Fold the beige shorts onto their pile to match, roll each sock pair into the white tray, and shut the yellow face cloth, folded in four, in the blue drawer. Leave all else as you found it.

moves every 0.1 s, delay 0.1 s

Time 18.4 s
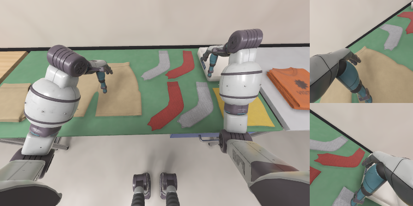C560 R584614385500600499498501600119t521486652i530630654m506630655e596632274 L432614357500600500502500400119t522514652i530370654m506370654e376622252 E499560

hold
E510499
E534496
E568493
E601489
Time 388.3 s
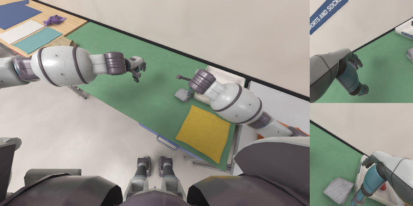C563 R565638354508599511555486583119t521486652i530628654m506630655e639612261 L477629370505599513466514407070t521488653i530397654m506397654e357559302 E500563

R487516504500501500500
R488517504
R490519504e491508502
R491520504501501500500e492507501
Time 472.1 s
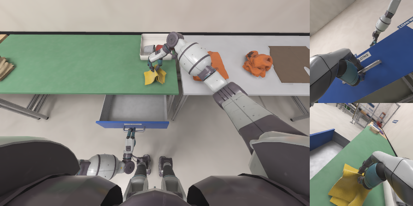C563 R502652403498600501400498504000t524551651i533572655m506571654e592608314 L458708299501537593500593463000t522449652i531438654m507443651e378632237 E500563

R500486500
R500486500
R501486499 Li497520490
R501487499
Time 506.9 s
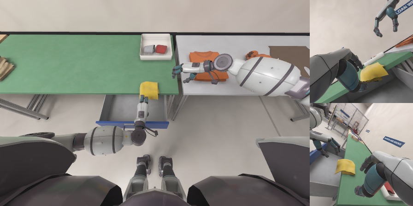C563 R544638367470594516412467533060t521518653i530598654m506599655e660568273 L484665336501567575499575433050t522477653i530407655m506407655e372622261 E500563

R513506490500514504500
R512504490501513503500
R511504491501513503500
R510503491501512503500
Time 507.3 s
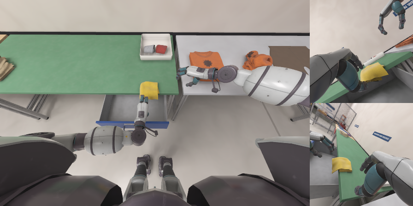C563 R550639363470592523422462550060t521518653i530598654m506599655e664563265 L484665336501567575500575433050t522477653i530407655m506407655e372622261 E500563

R509504492500510503500
R508504492500509503500
R508504494501509502500
R505502496501506501500
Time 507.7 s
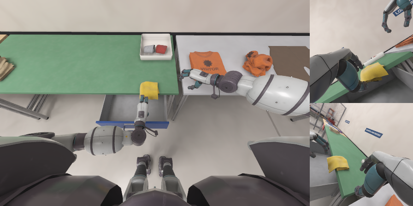C563 R554641360470591528433459561060t521518653i530598654m506599655e666565256 L484665336501567575500575433050t522477653i530407655m506407655e372622261 E500563

hold
hold
R500501501
hold
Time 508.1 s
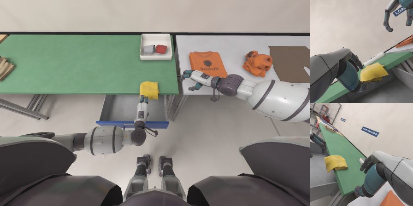C563 R555641359470591530436458564060t521518653i530598654m506599655e667568252 L484665336501567575500575433050t522477653i530407655m506407655e372622261 E500563

hold
L504501501t500502500i500498500m500498500
L508502503t500506500i500495500m500494500
L511503505t500509500i500492500m500491500
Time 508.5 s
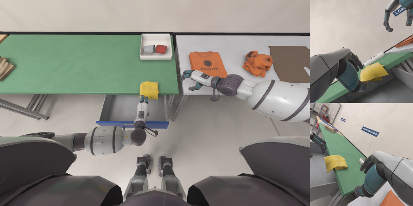C563 R555641359470591530436458564060t521518653i530598654m506599655e667568252 L485665336501567575500575433050t521477653i530406655m506407655e373623261 E500563

L511503506t500511500i500490500m500490500
L512504506t500511500i500489500m500489500
L513504507t500511500i500489500m500490500
L513505508
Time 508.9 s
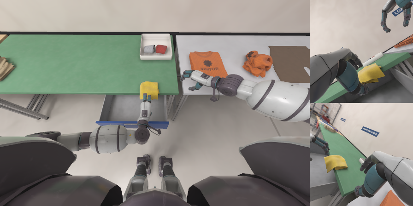C563 R555641359470591530436458564060t521518653i530598654m506599655e667568252 L490667338501567575500575433074t521489653i530395655m506395655e377626262 E500563

L513505509e512505509
L513506509e512505510
L512505511t500502500i500498500m500497500
L512506511t500505500i500495500m500494500
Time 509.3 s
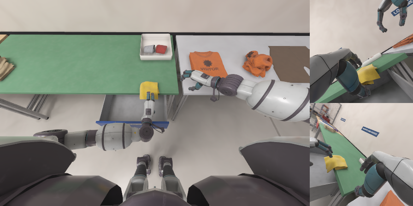C563 R555641359470591530436458564060t521518653i530598654m506599655e667568252 L495669342501566575500575434088t521496653i530388655m506388655e383628266 E500563

L510506513t500508500i500492500m500491500
L510507513
L509508514
L509509514
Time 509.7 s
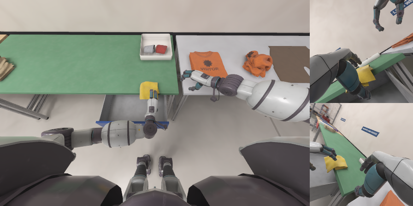C563 R555641359470591530436458564060t521518653i530598654m506599655e667568252 L499671347500566575500575434104t521504653i530380655m506380655e388631268 E500563

L508509515e510501510
L506508516
L505505517t500502500i500498500m500498500
L503504516
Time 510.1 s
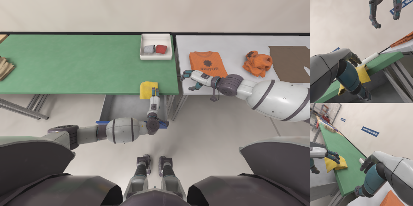C563 R555641359470591530436458564060t521518653i530598654m506599655e666568252 L503675354500566575500575434106t521505653i530379655m506379655e392632272 E500563

L501502516t500502500
L500501515
L500501514
L500500514e501497509
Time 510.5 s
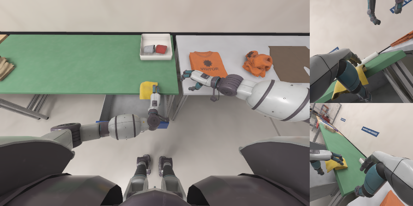C563 R555641359470591530436458564060t521518653i530598654m506599655e666568252 L504676360500567575500575433110t521507653i530377655m506377655e394632274 E500563

L500500513e501496509
L500499511
L500500509
L500501506
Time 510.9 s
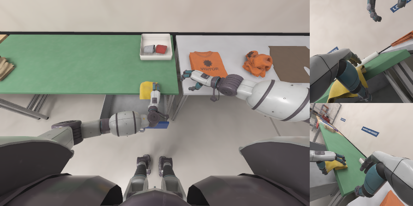C563 R555641359470591530436458564060t521518653i530598654m506599655e666568252 L504676366501566575500575434110t521508653i530377655m506377655e395631277 E500563

hold
L500499500
hold
hold
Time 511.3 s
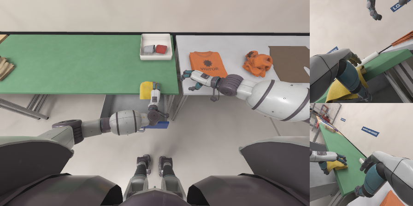C563 R555641359470591530436458564060t521518653i530598654m506599655e666568252 L504677367501567575500575433110t521508653i530377655m506377655e395631278 E500563

hold
L500498499t500497500i500502500m500502500
L500497497501500500500t500496501i500501500m500501500
L500496496502500500500t500486502i500508501m500505500
L500496496503500500500t500499500i500500499m500502500
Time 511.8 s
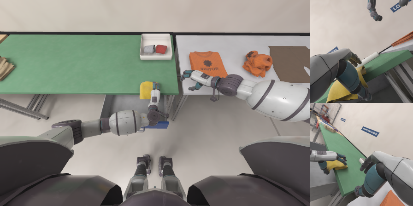C563 R555641359470591530436458564060t521518653i530598654m506599655e666568252 L504676367501566575500575434106t521505654i530379655m506378655e395631278 E500563

L500495496503500500500t500500499i500502499m500504500
L500496495503500500500t500503499i500501499m500504500
L500496494503500500500t500499499i500504500m500504500
L500496493503500500500t500497500i500505500m500504500
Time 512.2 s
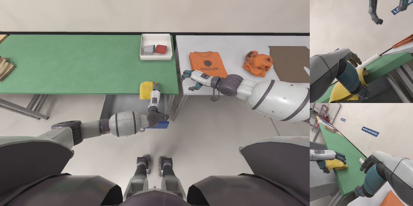C563 R555641359470591530436458564060t521518653i530598654m506599655e666568252 L504674365501563577500577437098t521501654i530382655m506383655e395631277 E500563

L500496492503500500500i500505500m500505500
L500496492503500500500t500495500i500505500
L500496492503500500500t500492500i500505500m500505500e499500500
L500496493504500500500t500496500i500505500m500505500
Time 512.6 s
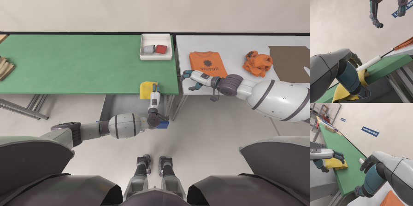C563 R555641359470591530436458564060t521518653i530598654m506599655e666568252 L504672362501560580499580440089t521498654i530389655m506388655e394632275 E500563

L500497494504500500500t500497500i500505500m500505500
L500497494503500500500t500496500i500505500m500505500
L500497494502500500500t500492500i500505500m500505500
L500497494502500500500t500496500i500505500m500505500
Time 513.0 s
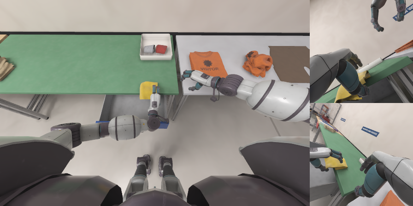C563 R555641359470591530436458564060t521518653i530598654m506599655e667568252 L504670359501556583500583444077t521492654i530395655m506394655e394632274 E500563

L500497494502500500500t500497500i500505500m500505500
L500498495502500500500t500497500
L500499497
Lt500496500
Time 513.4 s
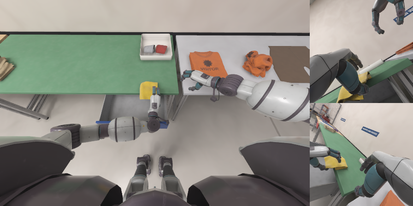C563 R555641359470591530436458564060t521518653i530598654m506599655e667568252 L504669357501554584500584446066t521486654i530401655m506400655e394632273 E500563

Lt500498500i500502500m500502500
Lt500492499i500507499m500505499
Lt500499500i500502500m500502500
Lt500499500m500501500
